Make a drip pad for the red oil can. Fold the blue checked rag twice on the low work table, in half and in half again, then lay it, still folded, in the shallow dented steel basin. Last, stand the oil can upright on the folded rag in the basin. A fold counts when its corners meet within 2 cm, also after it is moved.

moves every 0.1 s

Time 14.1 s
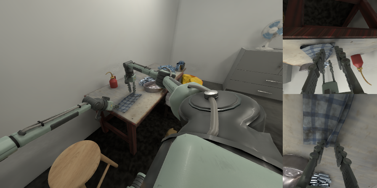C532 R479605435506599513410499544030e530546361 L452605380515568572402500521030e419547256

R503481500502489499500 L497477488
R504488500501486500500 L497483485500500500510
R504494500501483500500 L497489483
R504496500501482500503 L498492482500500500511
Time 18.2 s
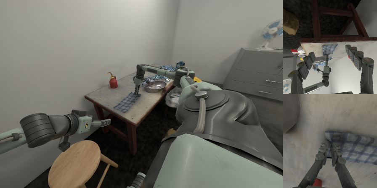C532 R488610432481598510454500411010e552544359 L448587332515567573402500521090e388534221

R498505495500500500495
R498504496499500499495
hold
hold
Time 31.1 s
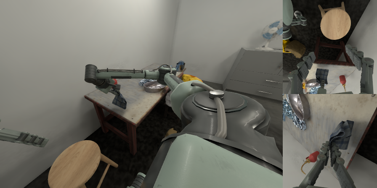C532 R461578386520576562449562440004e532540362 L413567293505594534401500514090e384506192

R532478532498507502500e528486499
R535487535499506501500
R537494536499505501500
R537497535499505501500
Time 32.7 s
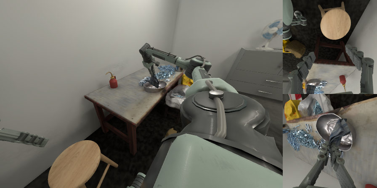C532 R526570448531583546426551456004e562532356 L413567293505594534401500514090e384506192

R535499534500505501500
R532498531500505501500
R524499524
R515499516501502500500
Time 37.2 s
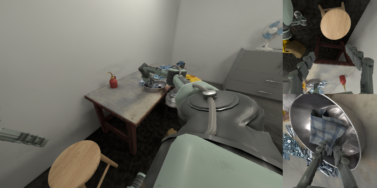C532 R523606462533584543422550461021e542543361 L413567293505594534401500514090e384506192

hold
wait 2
R496490495
R492479490500500500509
R493474488499500502500
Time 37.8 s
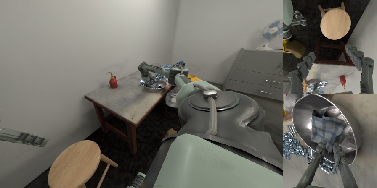C532 R521601459532584543422550462022e545541360 L413567293505594534401500514090e384506192

R496476488497500506524
R500479490495500511500
R503481492492499515539
R504482493491498516500
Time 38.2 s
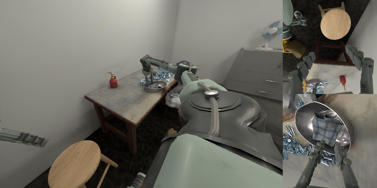C532 R520592455519591537416534458036e552537359 L413567293505594534401500514090e384506192

R504482493491499517538
R505483493492499516500
R505485494492499515517
R504488495494499512500
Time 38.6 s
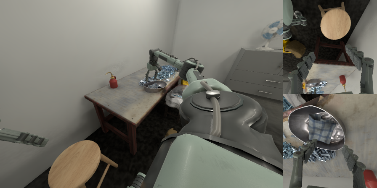C532 R522585452498596527412511454076e557534358 L413567293505594534401500514090e384506192

R501492496496499508500
R501496498
hold
hold
hold
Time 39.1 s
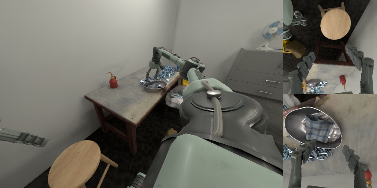C532 R523582451488597521412500453080e557534358 L413567293505594534401500514090e384506192

hold
R491500500503500502503
R481500499507501504505
R471499498512501506500
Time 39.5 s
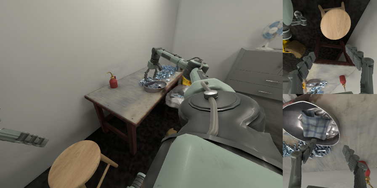C532 R517582451485595529411500453080e561534357 L413567293505594534401500514090e384506192

R464499496514500507509
R460499495515500508500
R459499496516500509508
R459500496516500509500
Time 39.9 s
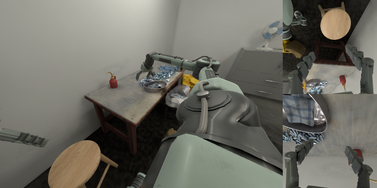C532 R502581449476585548411501454093e569531353 L413567293505594534401500514090e384506192

R459500496515500509504
R459499497515500509500
R459500497516500509504
R459502498516500508500
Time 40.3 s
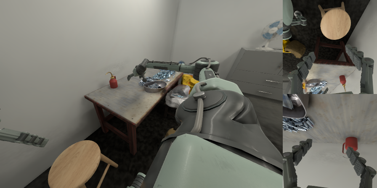C532 R482582447465565568411500454101e570532353 L413567293505594534401500514090e384506192

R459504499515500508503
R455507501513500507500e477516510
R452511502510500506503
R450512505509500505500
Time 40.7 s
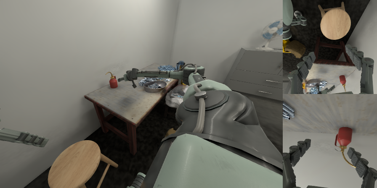C532 R461585448460548578411500454106e560539356 L413567293505594534401500514090e384506192

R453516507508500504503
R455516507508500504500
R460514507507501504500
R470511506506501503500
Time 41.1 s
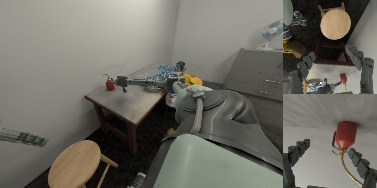C532 R442592450457537582411499454109e543552359 L413567293504594534401500514090e384506192

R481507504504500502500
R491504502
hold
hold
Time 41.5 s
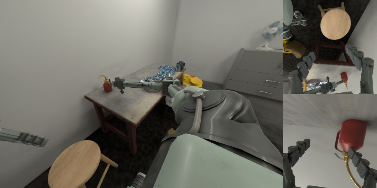C532 R438593451457534583411499454109e537556358 L413567293505594534401500514090e384506192

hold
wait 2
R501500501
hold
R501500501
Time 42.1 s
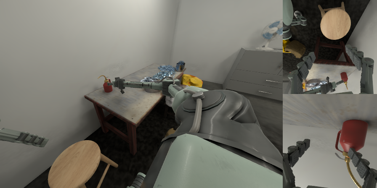C532 R439593451457534583411499454109e537556358 L413567293505594534401500514090e384506192

hold
hold
hold
R496497488
R492495476
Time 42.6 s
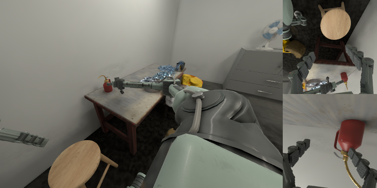C532 R438593449457534583411499454109e538556358 L413567293505594534401500514090e384506192

R485496470495500497500
R480498469489499494500e491490504
R479498472489499494500e488490504
R485499481492499496500
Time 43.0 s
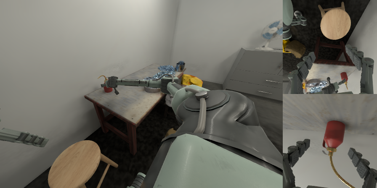C532 R430591436459548578412500453109e535553359 L413567293505594534401500514090e384506192

R492501490
hold
hold
hold
hold
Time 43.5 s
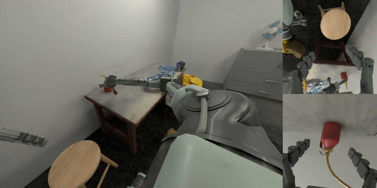C532 R429591434459549577412500453109e534553359 L413567293505594534401500514090e384506192

R496505509
R491511517
R488514520
R488513522500500500500
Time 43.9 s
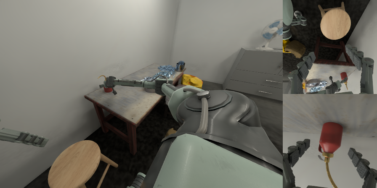C532 R425596441459550576412499453109e528555359 L413567293505594534401500514090e384506192

R488513522
R489512520
R491511517
R493508513
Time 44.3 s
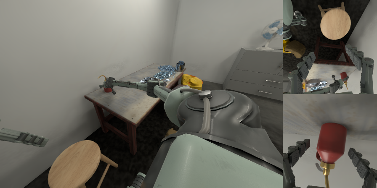C532 R421601450459550576412499453109e518557358 L413567293504594534401500514090e384506192

R496504507
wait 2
R499500500500500500460
R500500500500500500460
R500500500500500500460
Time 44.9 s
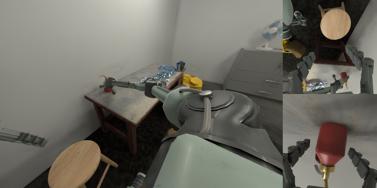C532 R420602451459550576412499453109e515557357 L413567293505594534401500514090e384506192

hold
R500500500500500500460
R499500500500500500468
hold
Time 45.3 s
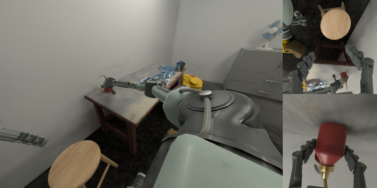C532 R420602451459550576412499453076e515557357 L413567293505594534401500514090e384506192

hold
hold
hold
R502490501
R504478501
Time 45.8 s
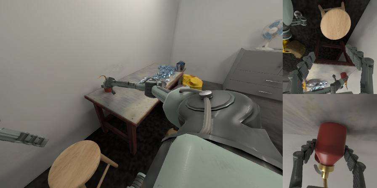C532 R420601451459550576412500453076e515557357 L413567293505594534401500514090e384506191

R513467501500501500500e518484507
R525465501500502500500
R535465503500503501500
R540468504500504501500
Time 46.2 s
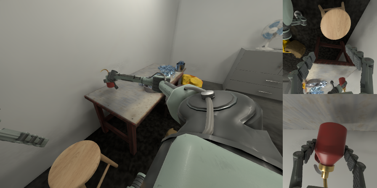C532 R430587451461550577410499456076e527551360 L413567293505594534401500514090e384506192

R546475504500505500500
R550483504500505500500
R552491505500505500500
R553496505501505500500
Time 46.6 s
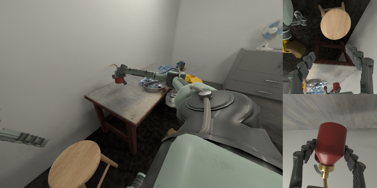C532 R448580453466550580408499461076e544545360 L413567293505594534401500514090e384506192

R553499505501506500500
R553500504500506500500
R553500504499505500500
R554500504500505500500
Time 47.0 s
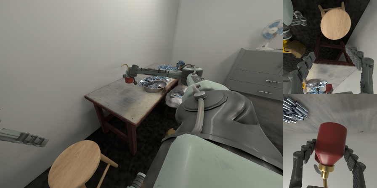C532 R474580455473550582405499470076e560539356 L413567293505594534401500514090e384506192

R553499504500506499500
R552500504500506499500
R553500504500505500500
R554500505500505500500
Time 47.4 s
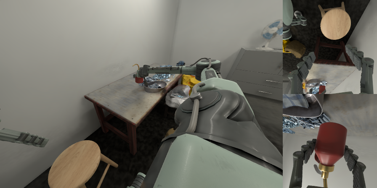C532 R498580457480550584403499477076e573530351 L413567293505594534401500514090e384506192

R553499504500506500500
R552500504500506500500e518484488
R550499504500505500500
R546499503500505500500
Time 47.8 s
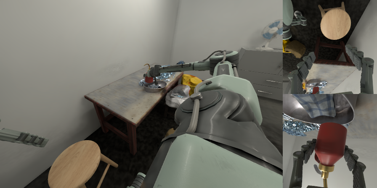C532 R520580459486550586401499485076e581522345 L413567293505594534401500514090e384506191

R535500502500504499500
R523500502500503499500
R512499501
hold
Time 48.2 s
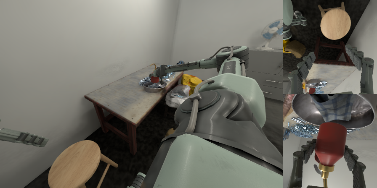C532 R532581460491550586401500489076e584519343 L413567293505594534401500514090e384506192

hold
hold
hold
R500499499
R500505499
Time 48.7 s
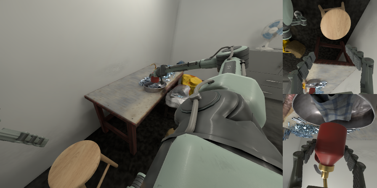C532 R532581460491550586401500489076e584519343 L413567293505594534401500514090e384506192

R500516500
R500526500
R500532499
R500528499
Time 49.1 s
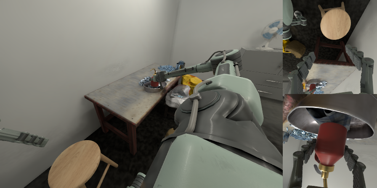C532 R532593460491550586401500489076e581522345 L413567293505594534401500514090e384506192

R499521499
R500515500
R500514500
R501511499500500500529
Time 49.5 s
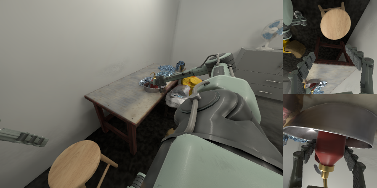C532 R531599460491549586401499489076e579526347 L413567293505594534401500514090e384506192

hold
hold
hold
R499501500
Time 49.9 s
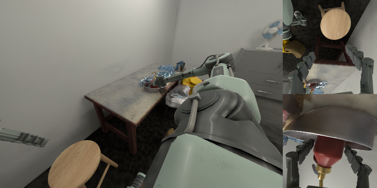C532 R532600460490550586401500489097e579526347 L413567293505594534401500514090e384506192

hold
hold
hold
hold
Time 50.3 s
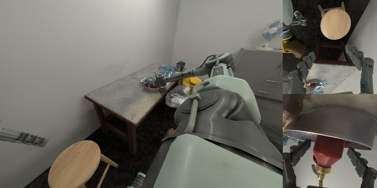C532 R532600460491550586401500489105e579526347 L413567293505594534401500514090e384506192

hold
hold
hold
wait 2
R501495490
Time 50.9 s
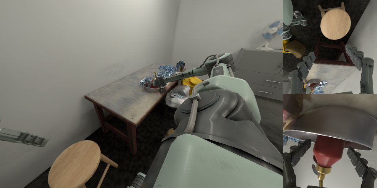C532 R532601460491550586401500489105e579526347 L413567293505594534401500514090e384506192

R502489479
R503483472
R503481469
R504478463
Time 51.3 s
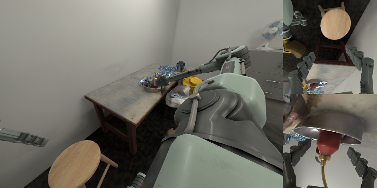C532 R533594448491550586401500489105e585518341 L413567293505594534401500514090e384506192

R505476459
R505476458e520477473
R504478461
R503483470
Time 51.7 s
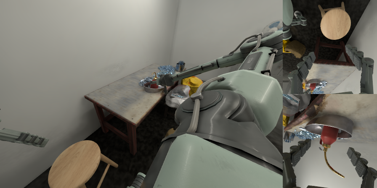C532 R535584431491550586401500489105e594508330 L413567293505594534401500514090e384506192

R502488480
R501494491
hold
hold
